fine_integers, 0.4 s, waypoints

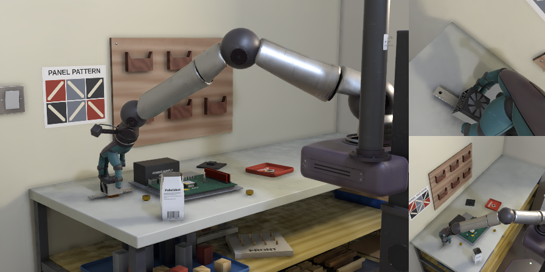R 619 447 44, 0 0 -100, 100 5 0, 61, tips 15 9 124, 23 85 126, 6 85 125, -10 40 66, -21 40 59. Base. Camera -819 1132 445, 81 -57 -17, -58 -82 0
61886,44741,4418,-21703,-22707,7,6094,1511,896,12442,2341,8495,12565,640,8486,12530,-971,3983,6603,-2099,3953,5921,0,0,0

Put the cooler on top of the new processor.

61863,44787,4250,-21778,-22670,21,5520,1511,1396,12442,2341,8095,12565,640,7986,12530,-974,3977,6601,-2081,3958,5882,22,3,5
